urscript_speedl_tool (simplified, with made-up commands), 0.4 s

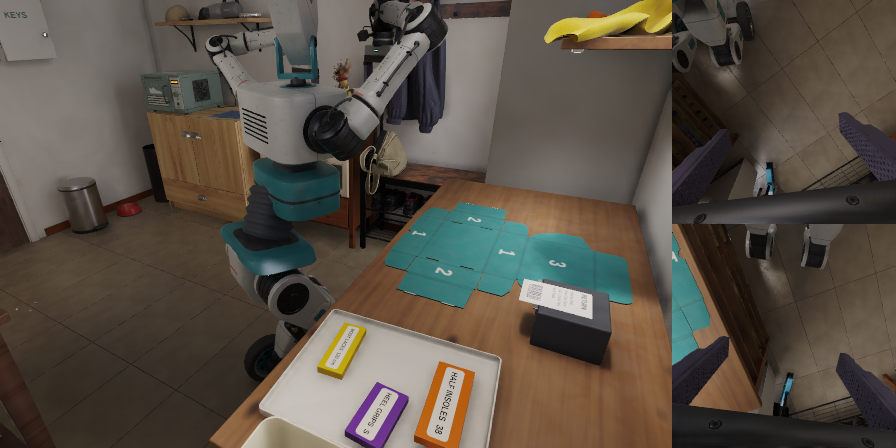R 140 207 1301, 0 100 0, -53 0 85, 128. L -118 257 1556, 0 100 0, -53 0 85, 128. Base. Camera 519, -1 44 90, 100 2 0

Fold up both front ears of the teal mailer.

right: speedl(in_tool([0.000, -0.002, 0.000, 0.00, 0.00, 0.00]), a=5)
right: rq_move(0)
left: speedl(in_tool([-0.003, -0.001, 0.000, 0.00, 0.00, 0.00]), a=5)
left: rq_move(0)
set_base([-0.001, 0.000, -0.529])
